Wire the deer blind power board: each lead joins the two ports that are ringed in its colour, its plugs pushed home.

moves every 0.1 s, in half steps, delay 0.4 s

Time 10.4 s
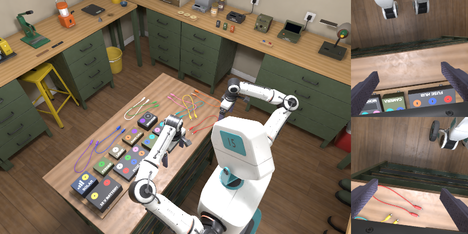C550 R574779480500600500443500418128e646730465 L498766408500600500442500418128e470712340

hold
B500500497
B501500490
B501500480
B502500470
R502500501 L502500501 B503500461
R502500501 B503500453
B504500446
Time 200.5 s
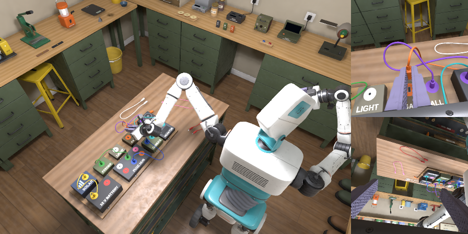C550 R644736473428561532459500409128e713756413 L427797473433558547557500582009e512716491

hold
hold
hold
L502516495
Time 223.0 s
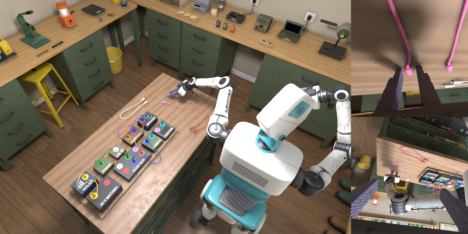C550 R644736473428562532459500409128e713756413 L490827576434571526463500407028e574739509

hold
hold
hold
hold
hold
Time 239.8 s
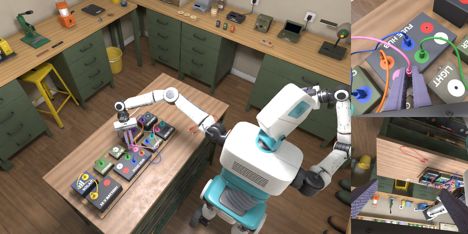C550 R643736473428562532459500409128e713756413 L435811446519581444405500468011e495739486

L512500503
L502500501
L495500498
L495500498
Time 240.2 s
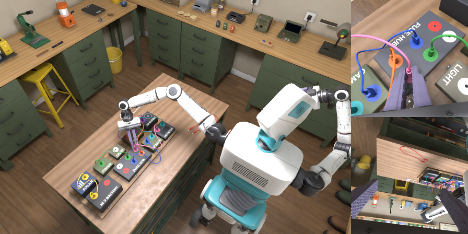C550 R644736473428562532459500409128e713756413 L440811448518581444405500469011e499734489

hold
L500506500
L500512500
L499516502
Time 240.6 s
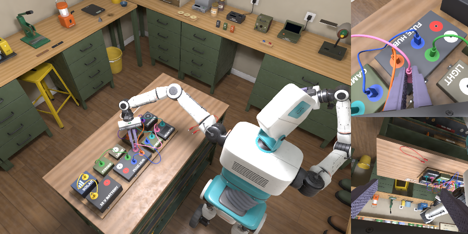C550 R644736473428562532459500409128e713756413 L441811448519581444405500468011e500734489

L499520502
L499524502
L499528502
L499532502
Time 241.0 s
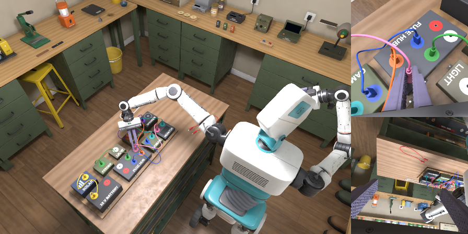C550 R644736473428561532459500409128e713756413 L440812448518580443405500468011e499734489

L498536504
L498536504
L498542504
L498544504
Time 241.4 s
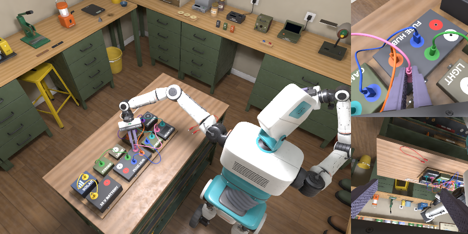C550 R644736473428561533459500409128e713756413 L440814448518580442405499469011e499736489

hold
hold
L499520502504500500500e499492497
L500502500500500500517
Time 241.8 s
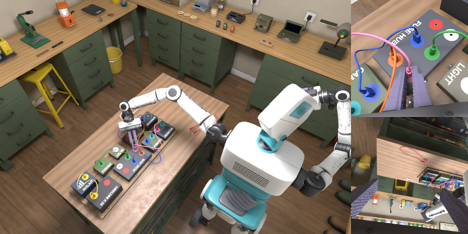C550 R645736473428561533459500409128e713756413 L440814448518579441405499469011e498737489

L500496500
hold
hold
L499496502
L496480514
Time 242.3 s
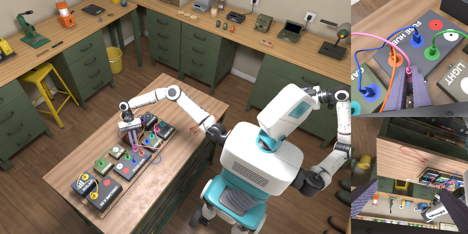C550 R644736473428561532459500409128e713756413 L440814448519578441405499469011e499736489

L492456527501500498500
L489424534507502499500
L489400539513504501500
L491386535517508506500e520442494
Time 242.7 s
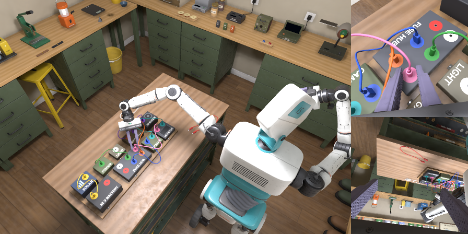C550 R644736473428561532459500409128e713756413 L440813448518579441405499469028e499735489

L495382526521510507500e524428487
L499380517524510506500
L499384517524510504500e519444478
L500396539524512504500e513456477
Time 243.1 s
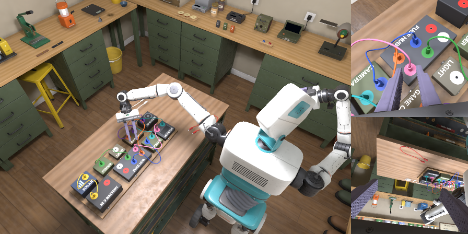C550 R643736473428562532459500409128e713756413 L438797456517582445405500470028e501731489

L501412566524512504500e509462475
L504446592524510504500
L507484611525510503500
L507512620527512503500
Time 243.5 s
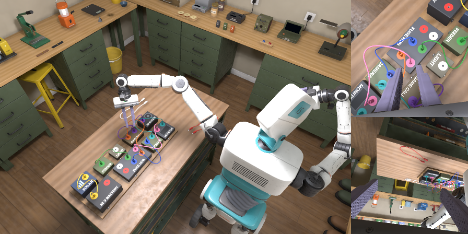C550 R644736473428561532459500409128e713756413 L437770461509591460402500478028e506716485

L508526618527512503500
L507538615528510502500
L505546614528510502500
L504552612528512502500
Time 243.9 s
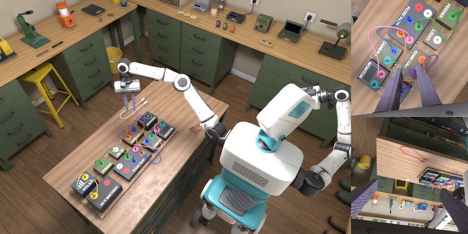C550 R644736473428561532459500409128e713756413 L438758480503597477401500487028e508710482

L506556608527512499500
L505560605527510499500
L503564605529510500500
L506572599529510498500
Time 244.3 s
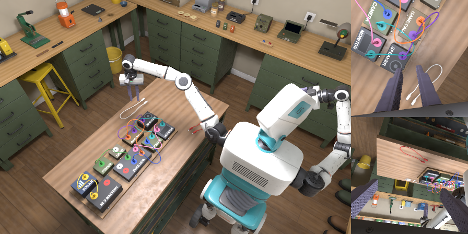C550 R644736473428562532459500409128e713756413 L440765506500600497400500496028e510712486

L507576595529512498500
L501578595527512499500
L494578592525510498500
L492578582523508497500
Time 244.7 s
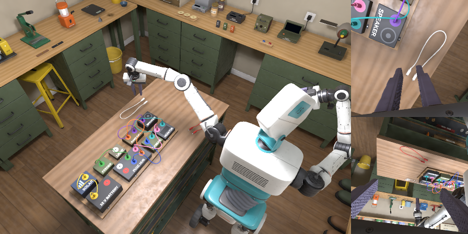C550 R644736473428562532459500409128e713756413 L441778530501598517400500504028e510717489

L492574571521508496500
L495560555519506497500
L496546538514504498500
L498524519509502500500
